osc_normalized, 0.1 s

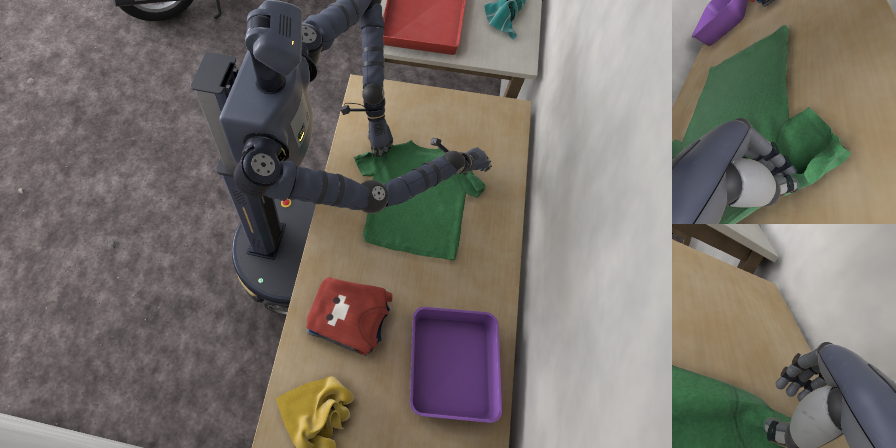R 648 179 831, 11 13 -98, 63 76 17, 33, tips 15 23 124, 21 71 125, 4 71 126, -13 70 122, -28 73 109. L 311 189 804, -3 7 -100, -48 88 7, 0, tips 16 -42 125, 20 -55 127, 6 -50 127, -13 -47 122, -28 -49 109. Base. Camera 469 -887 2382, -13 43 -89, 97 24 -2

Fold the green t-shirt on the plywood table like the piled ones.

[-0.021, -0.021, 0.058, -0.011, -0.011, 0.013, 0.31, 0.000, 0.000, 0.000, 0.000, 0.000, 0.000, 0.000, 0.000, 0.000, 0.000, 0.000, 0.000, 0.000, 0.000, 0.000, 0.000, 0.000, 0.000, 0.000, 0.000, 0.000, 1.00, 0.000, 0.000, 0.000, 0.000, 0.000, 0.000, 0.000, 0.000, 0.000, 0.000, 0.000, 0.000, 0.000, 0.000, 0.000, 0.000, 0.000, 0.000]
